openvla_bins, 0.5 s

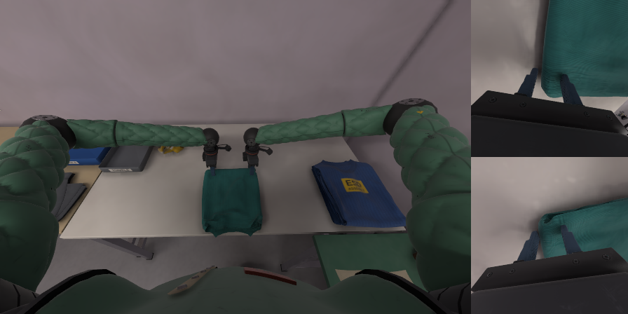R 83 67 849, 2 75 66, 10 66 -75, 44. L -117 69 846, 0 75 66, 2 66 -75, 46. Base. Head 0 49. Camera 724, 0 -65 -76

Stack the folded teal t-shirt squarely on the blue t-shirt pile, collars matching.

128 134 133 128 128 128 102 127 134 133 128 128 128 106 128 128 128 128 128
